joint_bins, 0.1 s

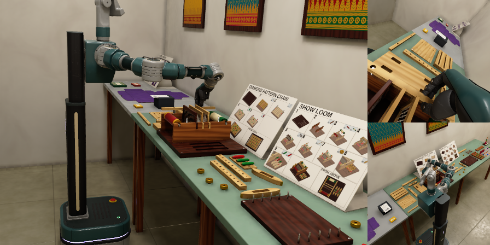R joints 80 66 -82 77 125 -85 -81, 506 -324 945, -6 2 -100, -1 100 2, 11, tips 15 32 125, 23 57 126, 6 58 125, -10 43 56, -22 42 51. Torso joints 672. Base. Camera -195 -2113 1348, 32 92 -25, 95 -32 5

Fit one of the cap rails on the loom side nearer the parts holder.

127 128 128 128 128 128 128 0 128 128 128 128 128 128 128 128 128 128 128 128 128 128 128 128 128 128 128
